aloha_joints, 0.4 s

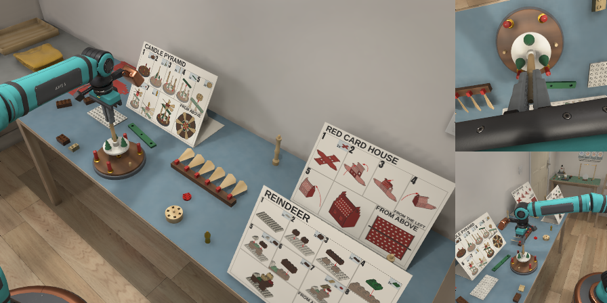R joints 0 4 96 0 79 14, 702 2 205, 0 0 -100, 23 97 0, 7. Base. Camera -154 -813 1081, 68 29 -68, 40 -91 1
[-0.003, 0.078, 1.681, 0.003, 1.379, 0.239, 0.07, 0.000, 0.000, 0.000]

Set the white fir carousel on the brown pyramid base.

[-0.002, 0.081, 1.740, -0.006, 1.316, 0.240, 0.00, 0.000, 0.000, 0.000]
